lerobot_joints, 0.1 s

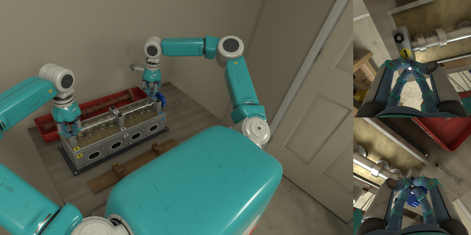R joints 120 56 -107 85 123 -80 144, 520 -225 164, 0 1 -100, -19 -98 0, 7, tips 0 -10 123, 11 0 123, 0 11 123, -10 0 123. L joints 103 51 -74 94 -72 94 4, 473 149 163, 0 -1 -100, 47 -88 0, 6, tips 0 8 122, 13 0 122, 0 -12 122, -7 0 122. Torso joints 335. Base. Camera -132 300 732, 52 -57 -64, -66 -74 12
{"right_j1.pos": 120.2, "right_j2.pos": 56.3, "right_j3.pos": -106.7, "right_j4.pos": 84.8, "right_j5.pos": 122.5, "right_j6.pos": -80.3, "right_j7.pos": 144.5, "right_grip.pos": 6, "right_thumb_x.pos": 0.0, "right_thumb_y.pos": -9.8, "right_thumb_z.pos": 122.9, "right_index_x.pos": 11.0, "right_index_y.pos": 0.0, "right_index_z.pos": 122.7, "right_middle_x.pos": 0.0, "right_middle_y.pos": 10.6, "right_middle_z.pos": 122.6, "right_ring_x.pos": -9.6, "right_ring_y.pos": 0.0, "right_ring_z.pos": 122.8, "left_j1.pos": 103.3, "left_j2.pos": 51.4, "left_j3.pos": -74.3, "left_j4.pos": 94.0, "left_j5.pos": -72.5, "left_j6.pos": 94.2, "left_j7.pos": 3.7, "left_grip.pos": 5, "left_thumb_x.pos": 0.0, "left_thumb_y.pos": 7.5, "left_thumb_z.pos": 121.9, "left_index_x.pos": 12.8, "left_index_y.pos": 0.0, "left_index_z.pos": 122.3, "left_middle_x.pos": 0.0, "left_middle_y.pos": -12.2, "left_middle_z.pos": 121.7, "left_ring_x.pos": -7.3, "left_ring_y.pos": 0.0, "left_ring_z.pos": 122.0, "t1.pos": 334.9, "forward.pos": 0.0, "left.pos": 0.0, "turn_left.pos": 0.0}

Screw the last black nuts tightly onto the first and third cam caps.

{"right_j1.pos": 120.1, "right_j2.pos": 56.2, "right_j3.pos": -106.7, "right_j4.pos": 84.6, "right_j5.pos": 122.6, "right_j6.pos": -80.4, "right_j7.pos": 144.6, "right_grip.pos": 0, "right_thumb_x.pos": 1.0, "right_thumb_y.pos": 14.3, "right_thumb_z.pos": 104.9, "right_index_x.pos": -20.0, "right_index_y.pos": -3.0, "right_index_z.pos": 98.7, "right_middle_x.pos": 2.0, "right_middle_y.pos": -22.3, "right_middle_z.pos": 93.6, "right_ring_x.pos": 17.3, "right_ring_y.pos": -3.0, "right_ring_z.pos": 103.8, "left_j1.pos": 101.2, "left_j2.pos": 51.1, "left_j3.pos": -71.7, "left_j4.pos": 93.2, "left_j5.pos": -74.2, "left_j6.pos": 96.2, "left_j7.pos": -23.0, "left_grip.pos": 0, "left_thumb_x.pos": 0.0, "left_thumb_y.pos": -13.6, "left_thumb_z.pos": 106.4, "left_index_x.pos": -19.0, "left_index_y.pos": 0.0, "left_index_z.pos": 98.4, "left_middle_x.pos": 0.0, "left_middle_y.pos": 17.2, "left_middle_z.pos": 98.8, "left_ring_x.pos": 22.0, "left_ring_y.pos": 0.0, "left_ring_z.pos": 97.6, "t1.pos": 334.9, "forward.pos": 0.0, "left.pos": 0.0, "turn_left.pos": 0.0}
